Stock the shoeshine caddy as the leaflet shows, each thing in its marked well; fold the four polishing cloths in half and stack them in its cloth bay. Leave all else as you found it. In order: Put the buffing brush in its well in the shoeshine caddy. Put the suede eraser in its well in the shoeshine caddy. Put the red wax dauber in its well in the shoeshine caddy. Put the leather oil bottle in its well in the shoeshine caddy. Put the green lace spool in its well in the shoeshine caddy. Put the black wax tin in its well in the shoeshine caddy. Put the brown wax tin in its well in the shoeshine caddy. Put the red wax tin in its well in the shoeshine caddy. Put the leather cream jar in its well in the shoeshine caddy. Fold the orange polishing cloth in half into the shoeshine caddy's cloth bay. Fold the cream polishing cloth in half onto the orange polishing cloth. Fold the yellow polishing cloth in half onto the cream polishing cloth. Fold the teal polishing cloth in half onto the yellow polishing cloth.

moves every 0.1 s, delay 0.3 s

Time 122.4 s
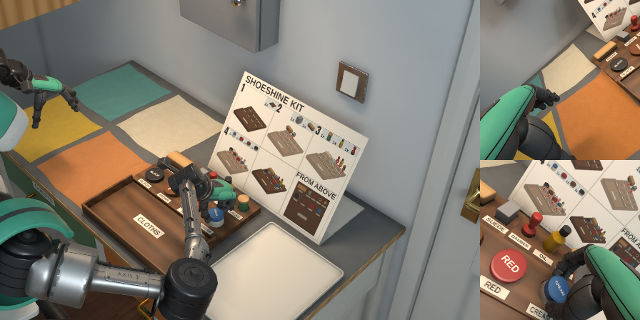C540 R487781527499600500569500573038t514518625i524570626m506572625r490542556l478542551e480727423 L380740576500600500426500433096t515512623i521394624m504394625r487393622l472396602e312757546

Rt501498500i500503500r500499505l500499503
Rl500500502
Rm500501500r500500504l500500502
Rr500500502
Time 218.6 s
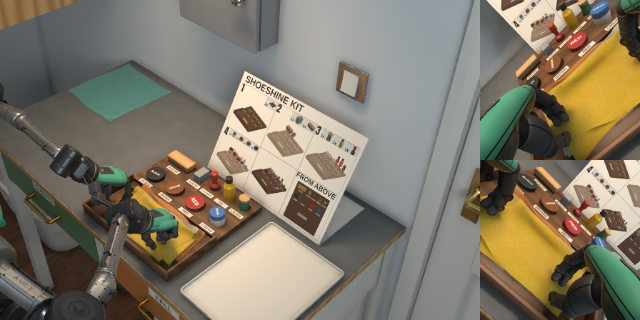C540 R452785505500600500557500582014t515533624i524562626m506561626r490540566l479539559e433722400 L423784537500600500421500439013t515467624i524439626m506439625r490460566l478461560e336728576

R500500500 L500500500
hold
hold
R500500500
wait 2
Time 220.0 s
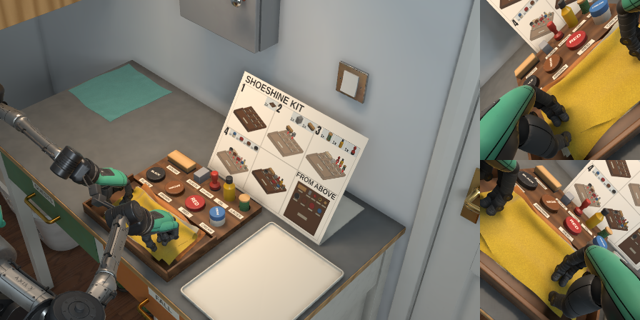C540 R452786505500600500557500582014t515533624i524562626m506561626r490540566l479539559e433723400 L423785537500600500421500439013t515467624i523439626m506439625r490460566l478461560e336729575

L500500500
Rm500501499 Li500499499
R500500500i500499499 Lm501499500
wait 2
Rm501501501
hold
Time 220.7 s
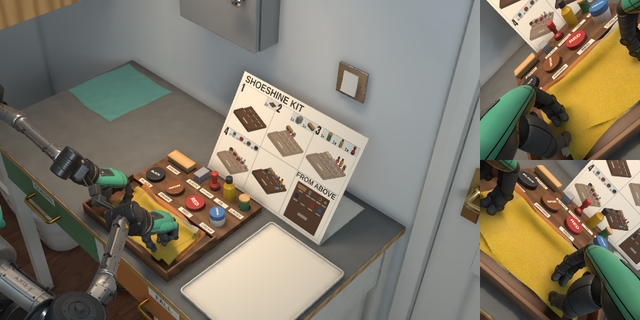C540 R452787505500600500557500582014t515533624i524561625m506561625r490540566l479539559e433723400 L423785537500600500421500439013t515467624i523439625m506439625r490460566l478461560e336729575

hold
Ri500500501 Lm499500500
Rm500500501 L500500499
R500500499 Li500501501m499500501
R501500499m499500501 L499500497t500499500i500498500
R502500498 L499500496t501495499i500501500m500502499r500500499l500500499
R503500498i501501500 L499500495t501490498i500503499m500505498r500500497l501500497
R503500498 L499500495t501493498m500504498
R502500498i500501500 L500500496t500497499i500502499r500500497
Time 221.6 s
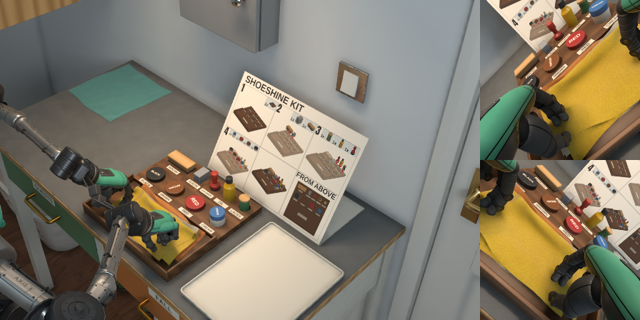C540 R452787505500600500556500583014t515533624i524561626m507561626r490540566l479539559e433723400 L423785537500600500421500439014t515467624i524438625m506439626r490460566l478461560e336729575

Rm500501500 L500500497t500501500m500500501r500500497l500500498
R501501499 Lt500503501i500499501
Lm500499501r500499499l500499499
Lt500503501i500499501
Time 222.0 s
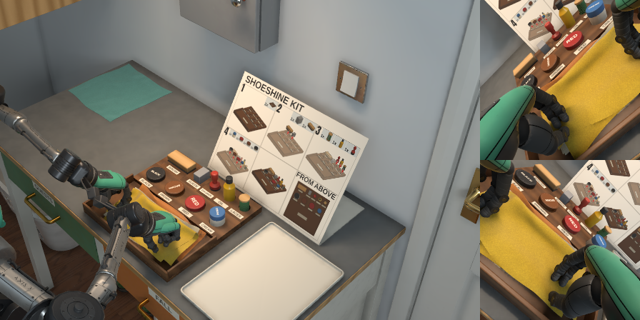C540 R453786504500600500557500582014t515533624i524561626m506561626r490540566l479539559e433722400 L423785535500600500421500439003t516460622i524441624m506442624r490460563l479461557e337730575

Lr500499501l500500501
Lr500500502l500500502
Ri500499500m500500499 Lr500500502
Lr500500502
L500499500l501500501
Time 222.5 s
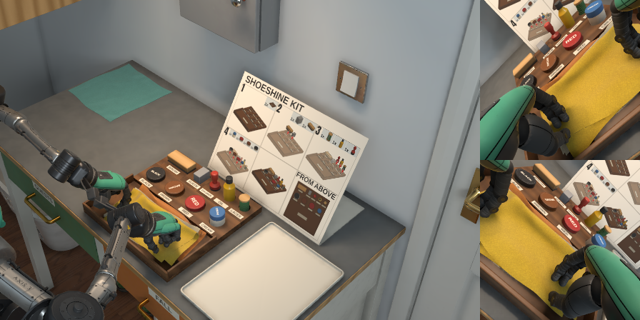C540 R453787504500600500556500583014t515533624i524562626m506562626r490540566l479539559e433722400 L423785534500600500421500439008t516463624i524440625m506442625r490459562l478460556e337730574

Ri500500499 Lr500500501
L500499499r500500501
Rm501500501 L499499499l500501501
L498499498
L497500498
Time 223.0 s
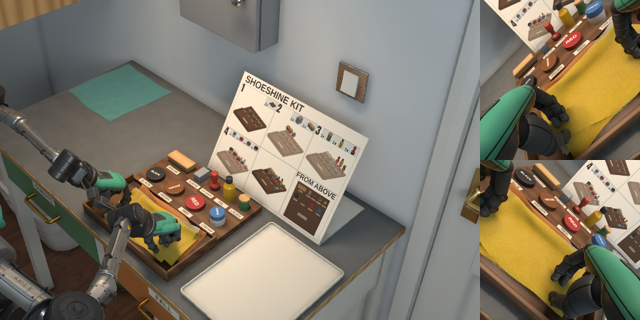C540 R453787504500600500557500582014t515533624i524561625m506562625r490540566l479539559e433722400 L423785534500600500421500439008t516464624i524440625m506442625r490459564l479460558e337730575

L496500497
Ri500500501 L496500497
L497500497
Rm499500500 L498500498
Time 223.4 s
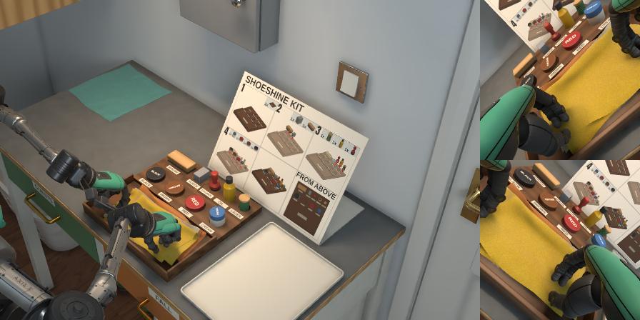C540 R454787504500600500557500582014t515533624i524561625m507561625r490540566l479539559e433722400 L422785534500600500421500439008t516464624i524440625m506441625r490459565l479461559e337730575

R500500500 Lt499504500i500499500m501497500r500500502l500500501
L499500499
hold
hold
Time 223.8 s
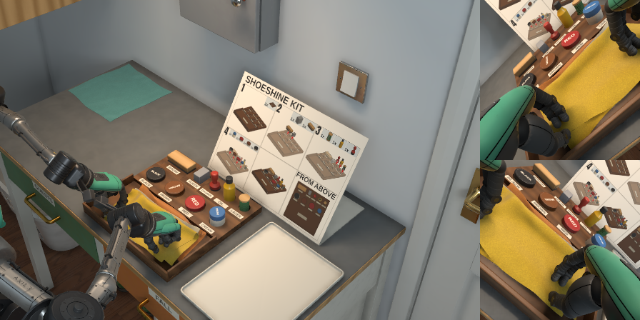C540 R453787504500600500557500582014t515533624i524561626m506561625r490540566l479539559e433722400 L421785533500600500421500439008t516464624i524439625m506441625r490459565l479461559e336730575

hold
R500498500i500501500 L500497500
R500495500 L501495501
R498494503 L504494506
R496494506 L508495512
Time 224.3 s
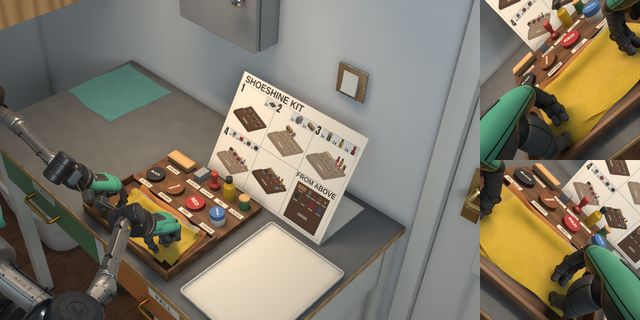C540 R453787504500600500557500582014t515533624i524561626m506561625r490540566l479539559e433722400 L420785532500600500421500439014t515468624i524438625m507439625r490459566l478461560e336730575

R495496508 L511497517
R495498509 L512499518e500494503
R496501508 L511501516
R497503506 L509503513
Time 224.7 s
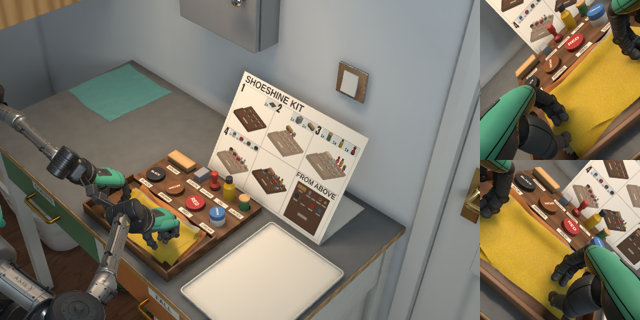C540 R452784505500600500557500582014t515533624i524562626m506561625r490540566l479539559e433722400 L423783536500600500421500439014t515468624i524439625m507438625r490459566l478461560e336729575

R498504503 L505504507
R499504500 L501504502
R500503500 L499503499
R500502500
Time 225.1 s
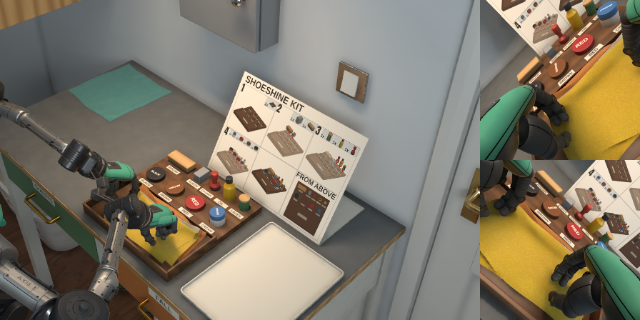C540 R451785508500600500556500583014t515533624i524562626m506561625r490540566l479539559e434725403 L427784542500600500421500439014t515468624i524439625m507438625r490459566l478461560e336728576

R500501499 L500501499
R501500499 L499500497
R503499498 L498500495
R504499497 L498500493
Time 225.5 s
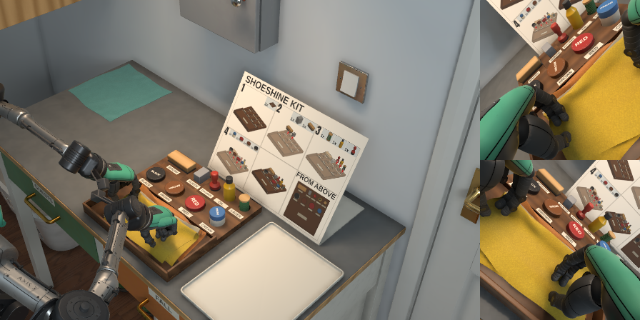C540 R451786508500600500556500583014t515533624i524562626m506561625r490540566l479539559e434726403 L427785542500600500421500439014t515468624i524439625m507438625r490459566l478461560e336728575

R505499496 L498500491
R505500496 L497500490
R504500496 L497500491
R504500497 L498499492
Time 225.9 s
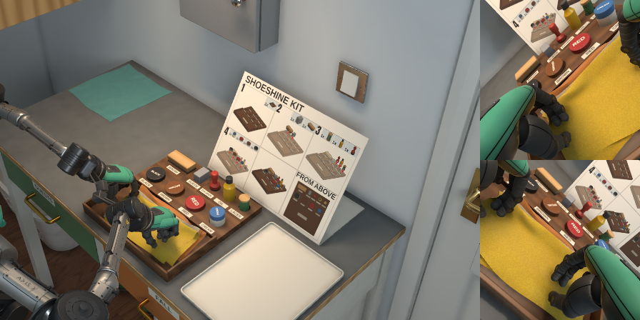C540 R452786507500600500556500583014t515533624i524562626m506561625r490540566l479539559e433725403 L427785540500600500421500439014t515468624i524439625m507438625r490459566l478461560e337729575

R503499497 L498499494
R502499498 L499500496
L499500498
R500500500
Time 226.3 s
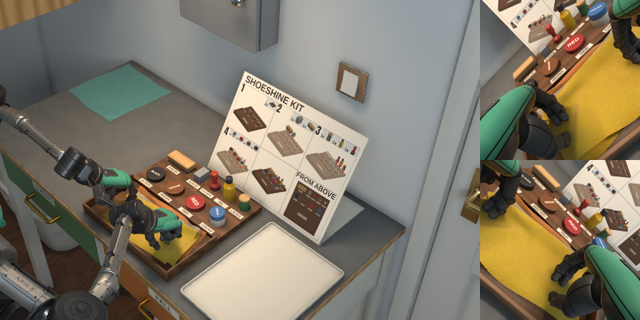C540 R454786506500600500557500582014t515533624i524562626m506561625r490540566l479539559e433724402 L426785536500600500421500439014t515468624i524439625m507438625r490459566l478461560e338729574

hold
hold
R500498500t500494500i500505500m500506500 L500497500t500506500i500494500m500494500
R500495500 L500495500
R500490500 L500490500
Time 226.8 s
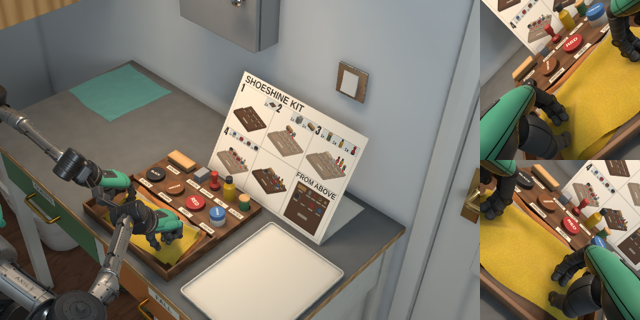C540 R454786505500600500557500582014t515533624i524562626m506561625r490540566l479539559e433724401 L425785535500600500421500439014t515468624i524439625m507438625r490459566l478461560e338730574

R499485500i500502500 L500485500e501491503
R499479501 L500480502e500488504
R499477504 L499477505t500500501
R498477509 L497477509
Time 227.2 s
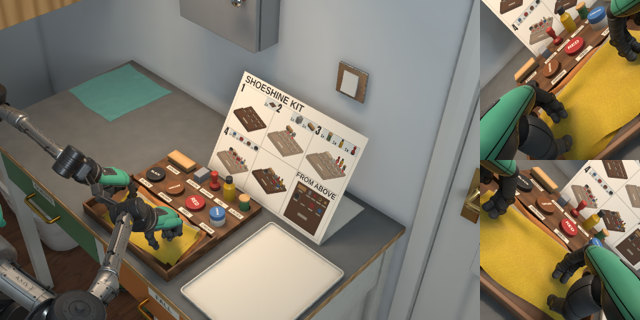C540 R454783505500600500557500582025t515527624i524567626m506567625r490540566l479539559e433723401 L425782535500600500421500439025t515473624i524433625m507433625r490459566l478461560e338729574

R496479514 L496480514
R495482519 L496482519
R495485520 L496484519
R496487517 L496488517
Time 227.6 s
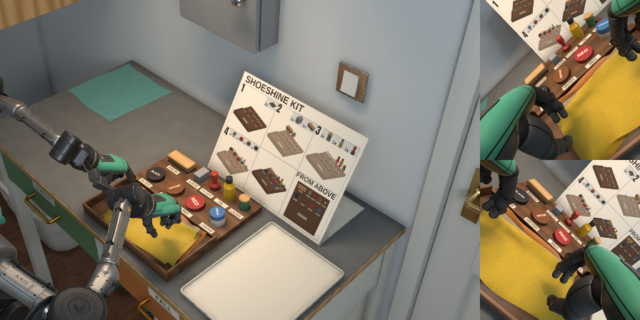C540 R454774508500600500556500583025t515527624i524567626m506567625r490540566l479539559e434721402 L424773538500600500421500439026t514474625i524433625m507432625r490459566l478461560e337724576

R497490513 L497490514
R498493509 L498493509
R499496506 L498496505
L499498502
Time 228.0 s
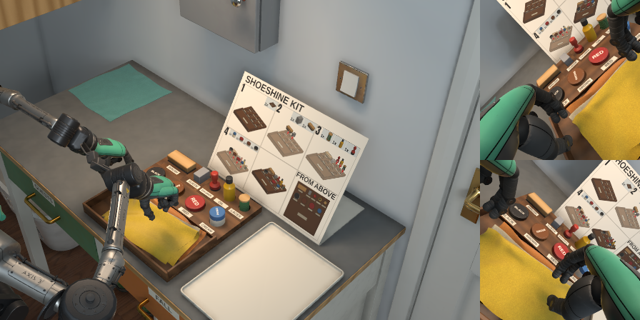C540 R452768516499600500556501583025t515527624i524567626m506567625r490540566l479539559e437725409 L423767546500600500421500439026t514473625i524433625m507432625r490459566l478461560e333721580

hold
L500500500
hold
R499499500
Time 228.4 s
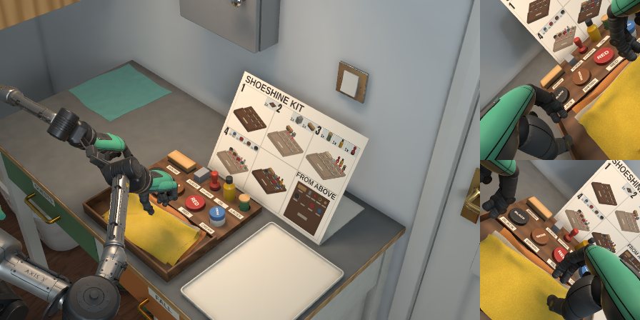C540 R452766518500600500556501583025t515527624i524567626m506567625r490540566l479539559e437727413 L422765548500600500421500439026t514473625i524433625m507432625r490459566l478461560e331720581

L499500503
L498500508
L496501516499500500500
L494501524499501500500e484496509
L492501534e479494511
L491502541
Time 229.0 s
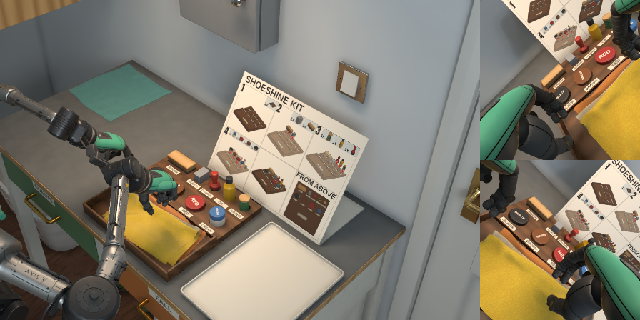C540 R451766518500600500556500583025t515527624i524567626m506567625r490540566l479539559e437727413 L422765550500600500421500439026t514473625i524433625m507432625r490459566l478461560e330720582

L490503543500501500500
L490502543
L490502544500501500500
L490503543
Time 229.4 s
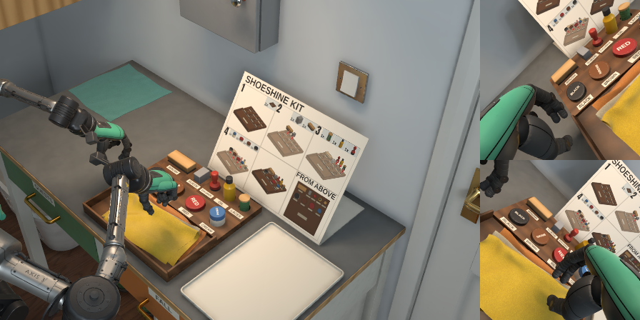C540 R451766518500600500556500583025t515527624i524567626m506567625r490540566l479539559e438727413 L419766563500600500420500440026t514473625i524433625m507432625r490459566l479461560e321719586

L490502543500501500500e481495505
L490502543e483494504
L491502544500501499500
L491502544
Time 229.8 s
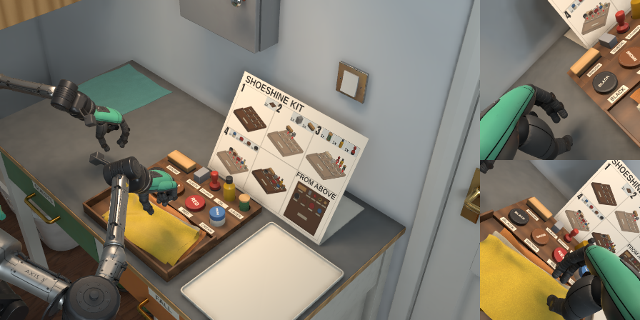C540 R451766518500600500556500583025t515527624i524567626m506567625r490540566l479539559e438727413 L415767582500600500419499441026t514473625i524433625m507432625r490459566l479461560e311719589

L490502544500501500500
L490502543
L490502543
L490502543500501499500
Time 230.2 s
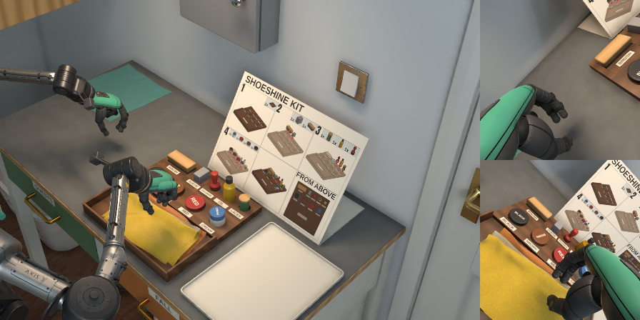C540 R451766518500600500556500583025t515527624i524567626m506567625r490540566l479539559e438727413 L411768601500600499418500442026t514473625i524433625m507432625r490459566l479461560e305717590

L490503544
L490504544501501500500e504497500
L491507542
L491512540
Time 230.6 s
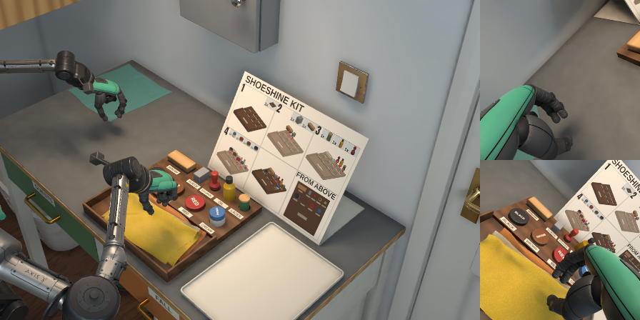C540 R451766518500600500556500583025t515527624i524567626m506567625r490540566l479539559e438727413 L406769620500600499417499444026t514473625i524433625m507432625r490459566l479461560e302717590

L491521536500500500500
L493526532
L494526525
L496522518
